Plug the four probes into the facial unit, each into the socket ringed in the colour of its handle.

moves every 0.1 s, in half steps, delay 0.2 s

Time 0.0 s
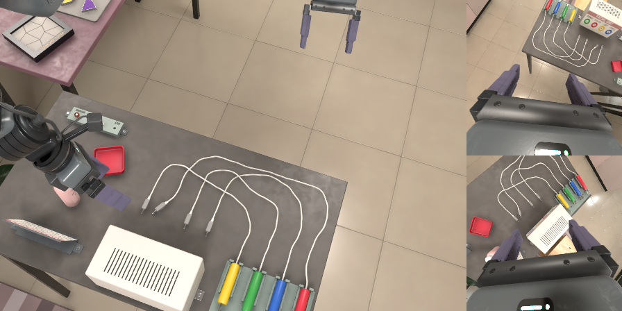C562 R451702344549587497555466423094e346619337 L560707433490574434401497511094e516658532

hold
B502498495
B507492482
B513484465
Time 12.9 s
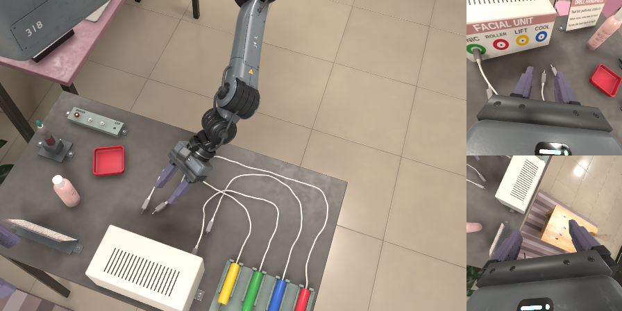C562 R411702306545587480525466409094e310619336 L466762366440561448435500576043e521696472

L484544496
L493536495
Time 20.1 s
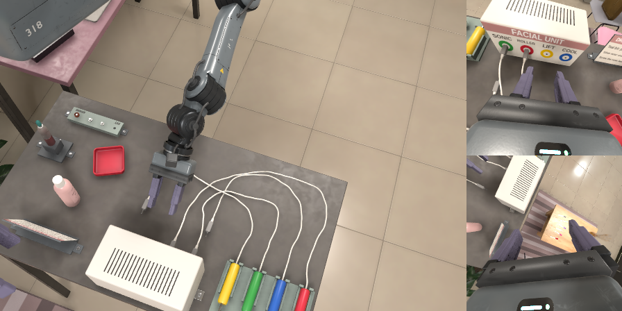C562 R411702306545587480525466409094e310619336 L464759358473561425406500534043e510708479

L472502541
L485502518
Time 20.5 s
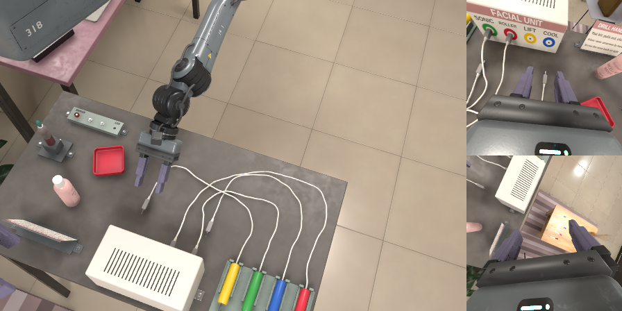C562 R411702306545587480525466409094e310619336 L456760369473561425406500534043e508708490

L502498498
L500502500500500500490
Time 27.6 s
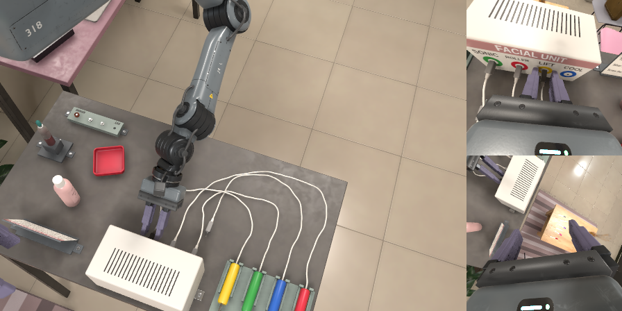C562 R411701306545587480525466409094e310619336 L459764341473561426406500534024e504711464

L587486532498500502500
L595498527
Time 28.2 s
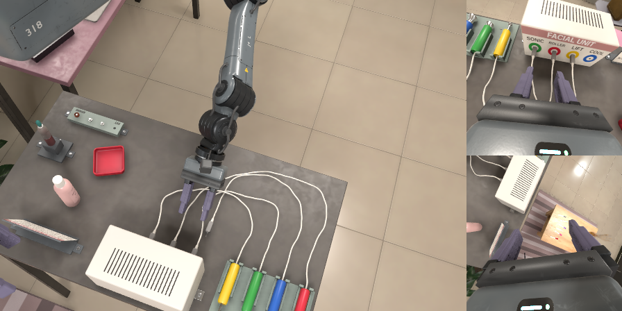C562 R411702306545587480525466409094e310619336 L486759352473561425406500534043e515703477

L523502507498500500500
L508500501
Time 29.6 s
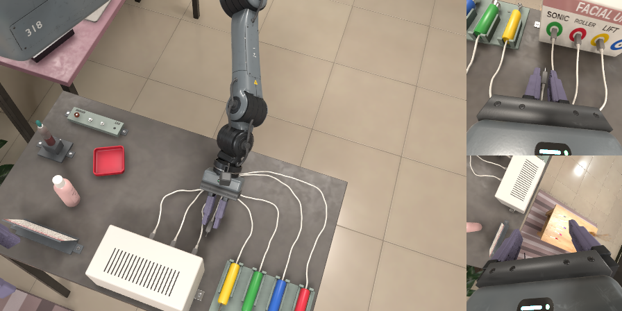C562 R411702306545587480525466409094e310619336 L494774351472560425406500534018e514704474

hold
L502500500500500500481
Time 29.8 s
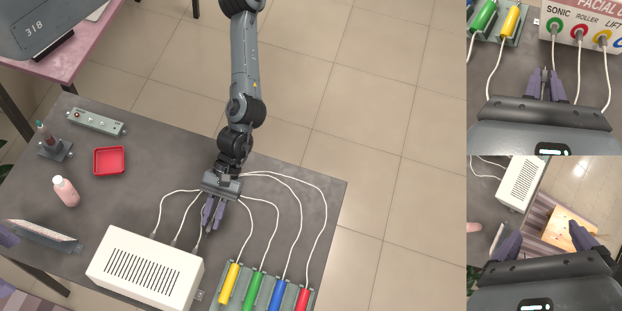C562 R411702306545587480525466409094e310619336 L493775351472560425406500535018e513705473

hold
hold
hold
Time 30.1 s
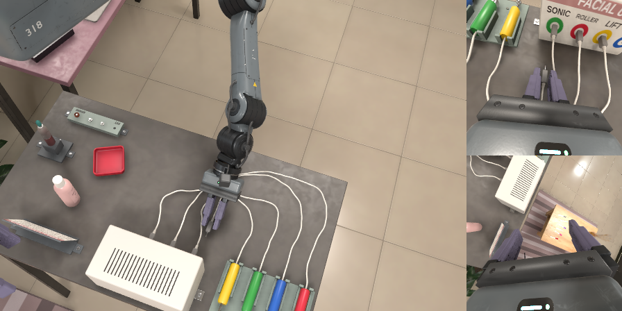C562 R411702306545587480525466409094e310619336 L493775351472560425406500535018e513705473

hold
hold
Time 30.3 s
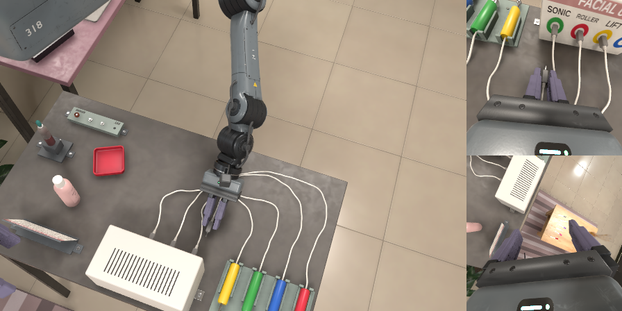C562 R411702306545587480525466409094e310619336 L494775351472560425406500535011e513705473

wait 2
L494478501
L486456502
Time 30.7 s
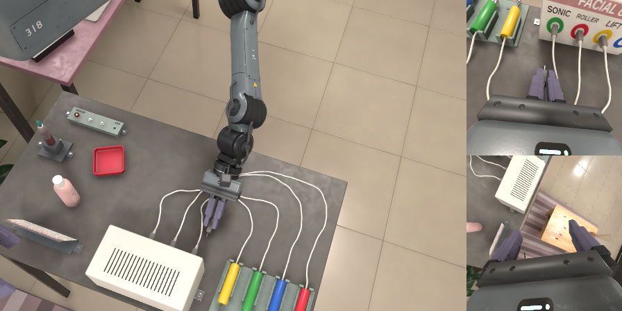C562 R411702306545587480525466409094e310619336 L494775351472560425406500535010e513705473

L469446504
L449446507
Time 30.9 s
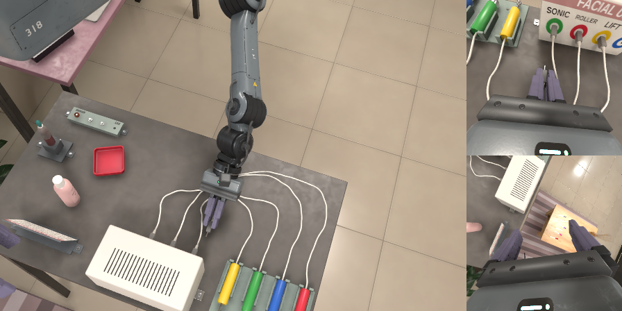C562 R411702306545587480525466409094e310619336 L493773351472560425406500535010e513705474

L426460512
L407478514
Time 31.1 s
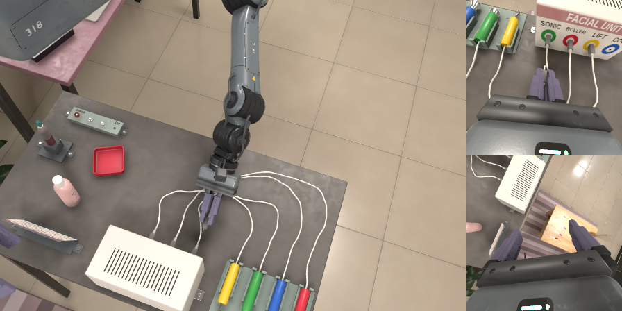C562 R411702306545587480525466409094e310619336 L490767351473560425406500534010e515704476

L397490517
L395494516e463532507
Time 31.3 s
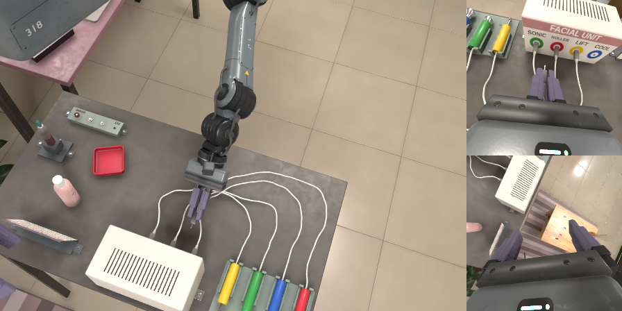C562 R411702306545587480525466409094e310619336 L482762353472560425406500535010e514704478

L399498513
L406502508
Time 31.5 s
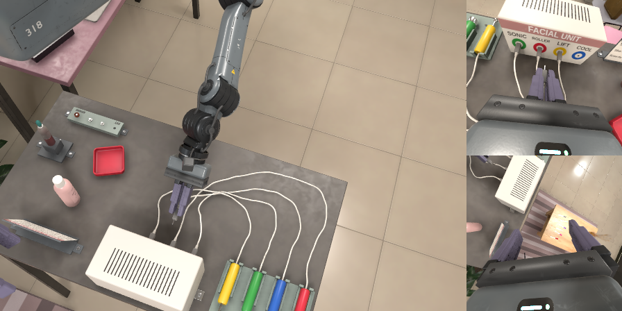C562 R411702306545587480525466409094e310619336 L471761355472560425406500535010e511707479

L433516491
L459528474
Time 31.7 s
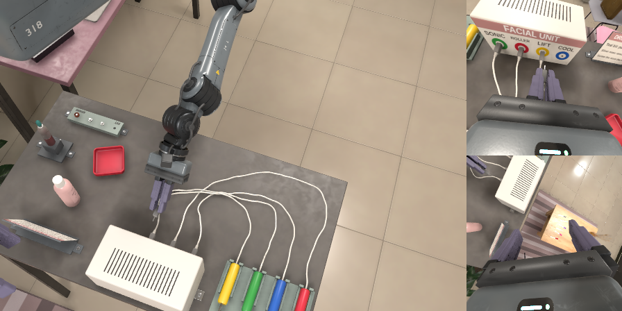C562 R411702306545587480525466409094e310619336 L459761356472560425406500535010e507710479

L478522467
L488510472
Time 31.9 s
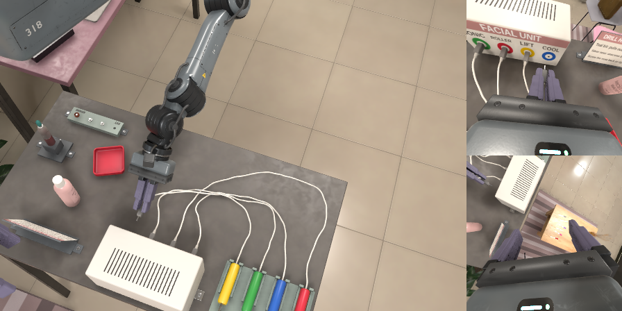C562 R411702306545587480525466409094e310619336 L451762356472560425406500535010e503713477

L494504483
hold
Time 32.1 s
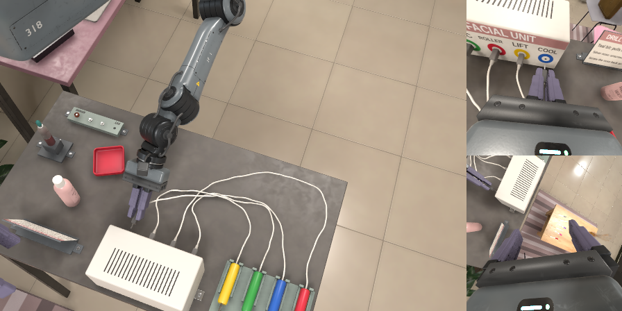C562 R411702306545587480525466409094e310619336 L449765352472560425406500535010e500715474

hold
hold
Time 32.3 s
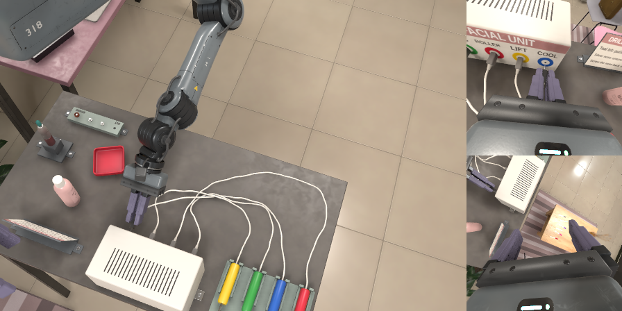C562 R411702306545587480525466409094e310619336 L448766350472560425406500535010e500715471

hold
L501500496500498500500
L499498492
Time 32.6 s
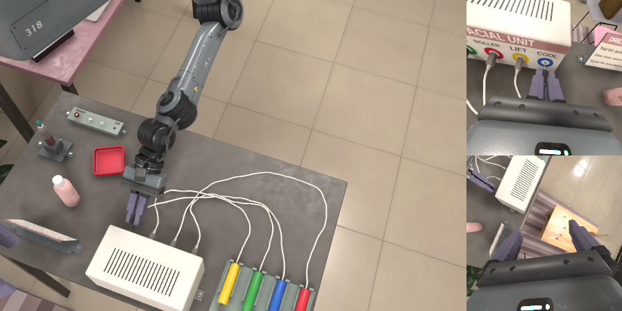C562 R411702306545587480525466409094e310619336 L448766350472560425406500535010e500715471

L495498489
L496500487
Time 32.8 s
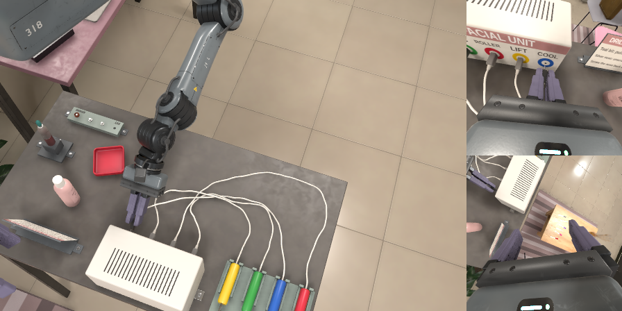C562 R411702306545587480525466409094e310619336 L448766349473560425406500534010e499715471

L496500487
L496498487
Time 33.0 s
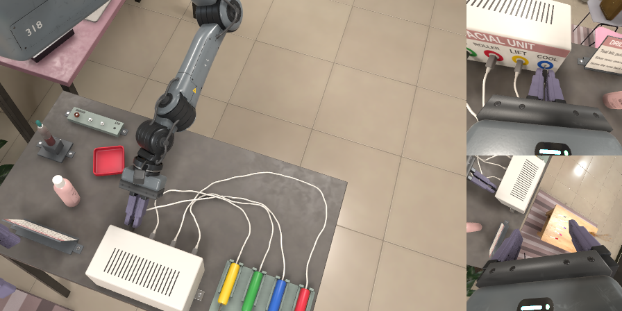C562 R411702306545587480525466409094e310619336 L447766348473560425406500534010e499715470

L497496490
hold
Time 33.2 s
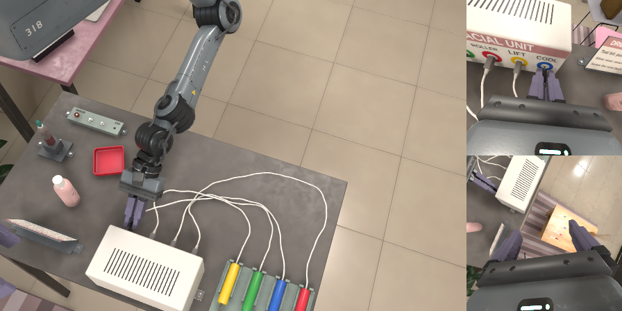C562 R411702306545587480525466409094e310619336 L447766347473561425406500534010e498715469

hold
hold
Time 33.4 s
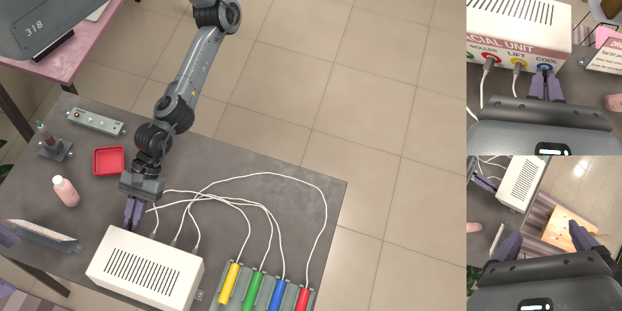C562 R411702306545587480525466409094e310619336 L447766347473561426406500534010e498715468

L496496485496500501500
L493492477494500503500
L488488466490500503500
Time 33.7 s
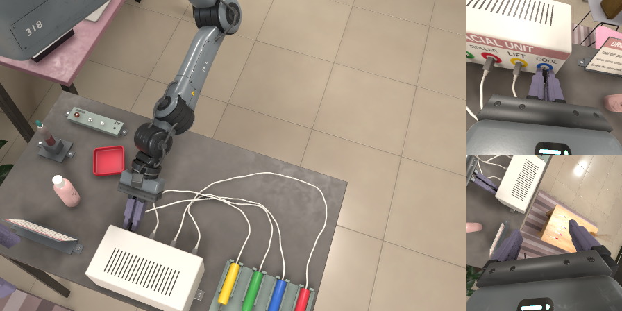C562 R411702306545587480525466409094e310619336 L447766347473561426406500534010e498715468

L484482455487500504500
L487480462
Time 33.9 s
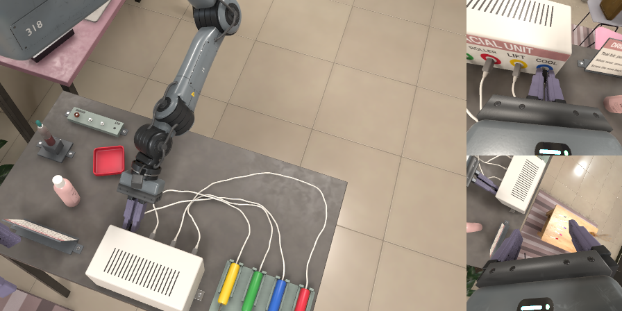C562 R411702306545587480525467409094e310619336 L446766346473560425406500534010e498716467

L489482464
L494490483494498501500
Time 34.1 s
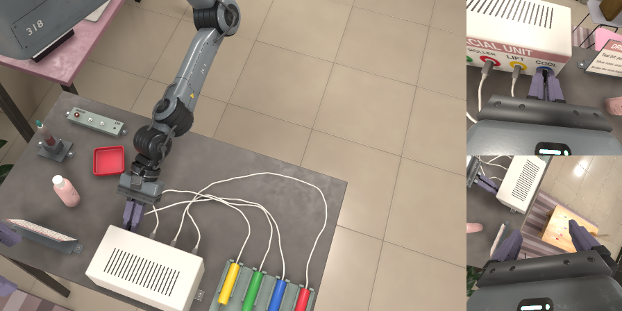C562 R411702307545587481525467409094e310619336 L446766345473560425406500534010e497716466

L502496500500498500500
L501498504500500500500
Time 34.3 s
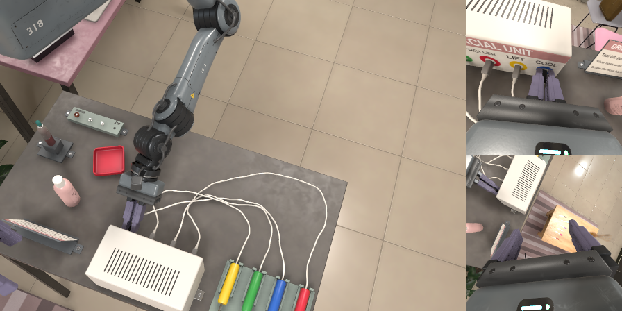C562 R411702307545587481525467409094e310619336 L446766345472560425406500534010e497716466

hold
hold
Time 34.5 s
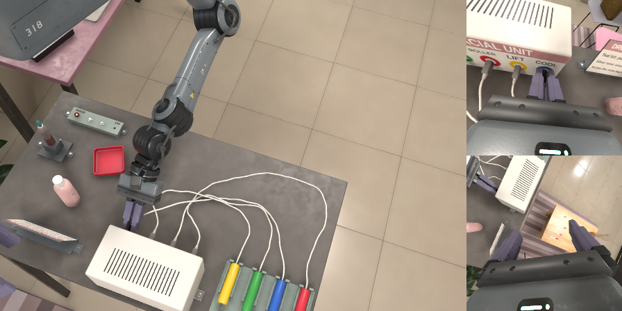C562 R410702306545587480525466409094e310619336 L446766345473561425406500534010e498716466

L500500500500500500514
hold
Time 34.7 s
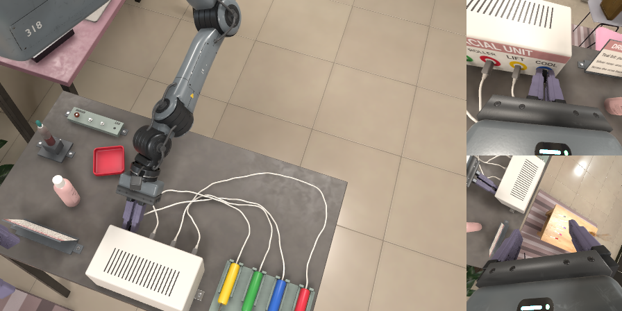C562 R410702306545587480525466409094e310619336 L446766345473560425406500534010e498716467

L500500500
hold
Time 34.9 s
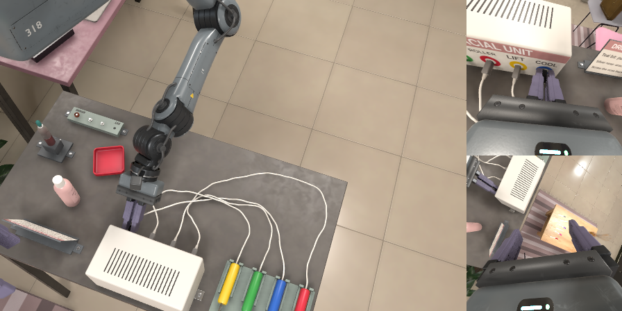C562 R411702306545587480525466409094e310619336 L446766345473560425406500534010e498716466

hold
hold
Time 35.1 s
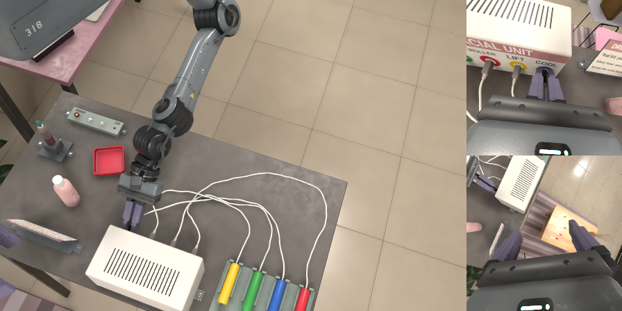C562 R411702306545587480525466409094e310619336 L446766345473560425406500534017e498716467

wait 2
L504482513500500500511
L512464528500500500533
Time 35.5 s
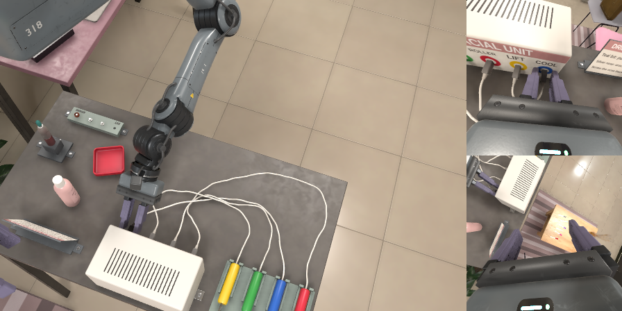C562 R411702306545587480525466409094e310619336 L446766345473560425406500534024e498716467

L524452544
L533444553500500500540
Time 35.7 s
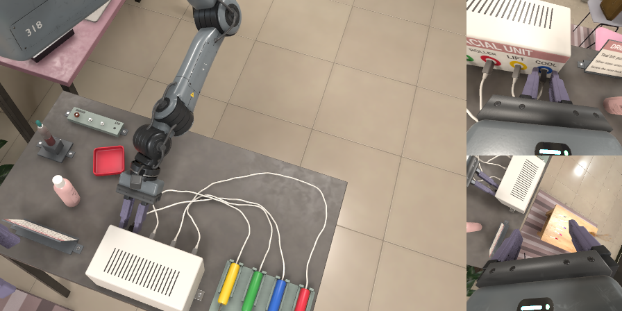C562 R411702306545587480525466409094e310619336 L446764346473560425406500534024e499715468

L542440560500500500539e538474562
L547440559500500500537
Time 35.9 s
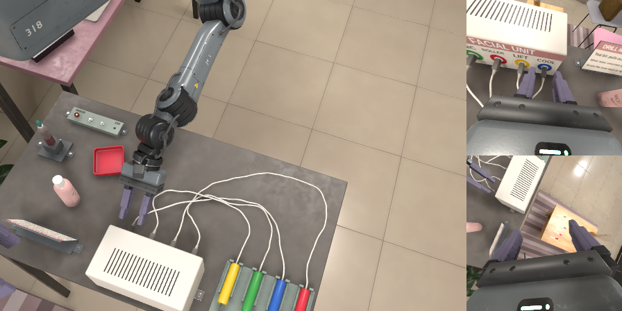C562 R411702306545587480525466409094e310619336 L449759351473560425406500534043e502713472

L538454547
L528468532
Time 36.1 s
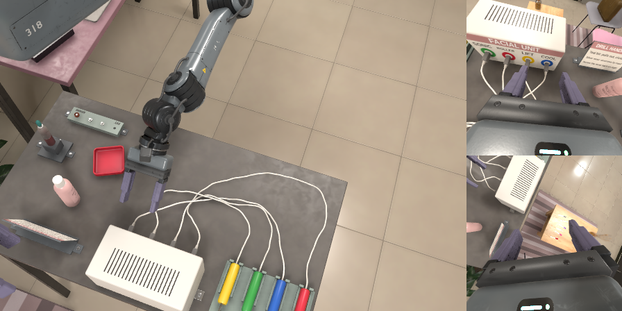C562 R411702306545587480525466409094e310619336 L454752357473560425406500534072e507711479

L512484516
L503496504
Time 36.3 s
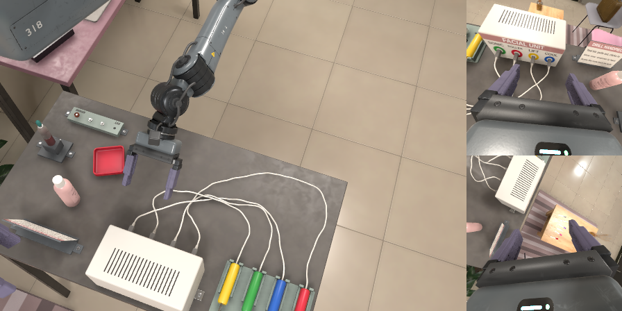C562 R411702306545587480525466409094e310619336 L458747363474561425406501534094e511707485

hold
hold
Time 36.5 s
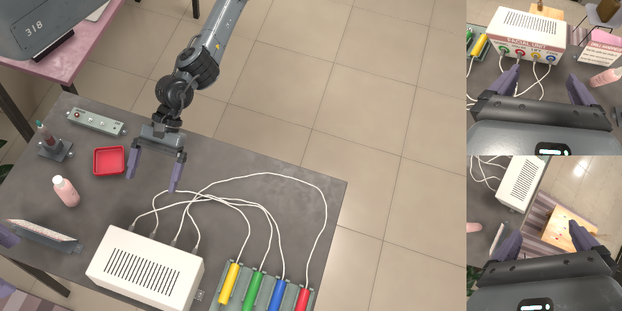C562 R411702306545587480525466409094e310619336 L460745365473561425406500534094e512705487

hold
hold
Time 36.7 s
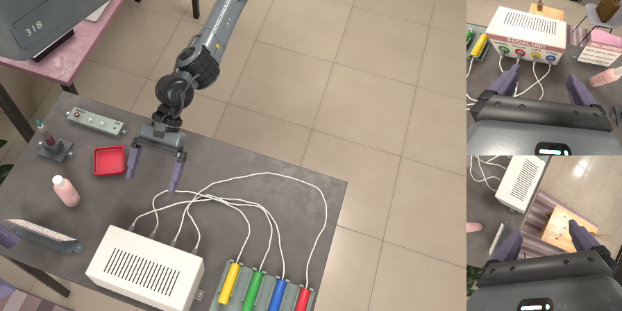C562 R411702306545587480525466409094e310619336 L460744365473560425406500534094e512705487

hold
hold
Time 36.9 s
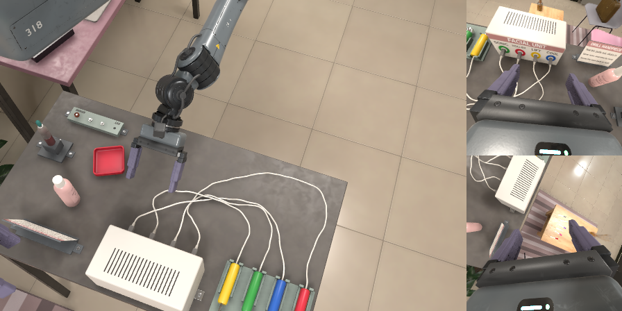C562 R411702306545587480525466409094e310619336 L460745365473561425406500534094e512705487

hold
hold
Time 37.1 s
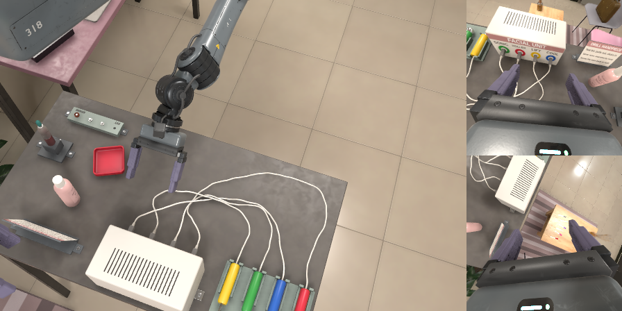C562 R411702306545587480525466409094e310619336 L460745365473561425406500534094e512705487

hold
hold
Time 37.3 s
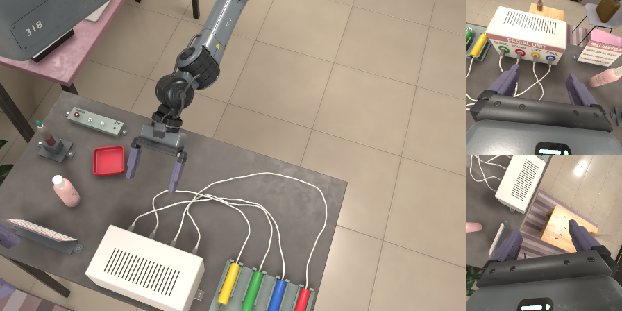C562 R411702306545587480525466409094e310619336 L460745365473561425406500534094e512705487

done
